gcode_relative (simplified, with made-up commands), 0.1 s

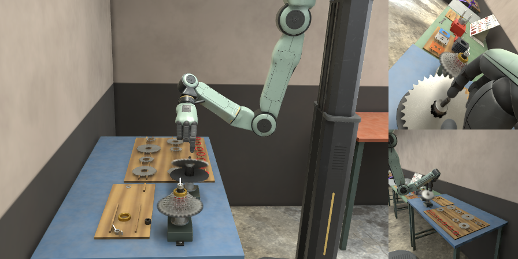R 434 152 200, -3 15 -99, -5 99 16, 26, tips 22 25 129, 28 88 149, 8 52 83, -14 50 74. Base. Camera 298 1452 678, 9 -95 -30, -99 -10 2

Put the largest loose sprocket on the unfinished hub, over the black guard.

G91 G1 X0.0 Y0.0 Z0.0 A0.0 B0.0 C0.0 S29.6
M100 (thumb) 0.1 -1.4 5.0
M100 (index) 0.0 5.7 1.4
M100 (middle) 0.0 -1.0 4.9
